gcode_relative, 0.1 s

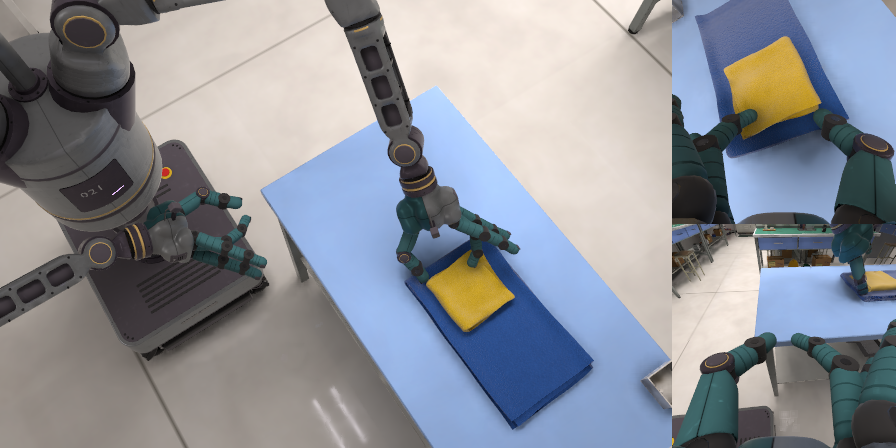R 381 256 895, 9 92 -37, 100 -9 1, 25, tips 0 -28 232, 37 164 207, 0 25 234, -37 160 211. L 774 631 830, 65 -5 -76, -32 -92 -23, 99, tips 0 67 232, 37 -163 207, 0 -60 235, -37 -159 212. Camera 1093 176 2396, -34 17 -93, 54 84 -5

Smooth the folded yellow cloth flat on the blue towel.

T1 G91 G1 X0.0 Y0.0 Z0.0 A0.0 B0.0 C0.0 S24.7
T2 G91 G1 X0.1 Y-0.9 Z-0.8 A-0.5 B0.1 C-0.5 S79.9
T2 M100 (thumb) 0.0 -1.1 -0.2
T2 M100 (index) 0.0 1.0 0.8
T2 M100 (middle) 0.0 1.3 0.0
T2 M100 (ring) 0.0 5.0 4.9
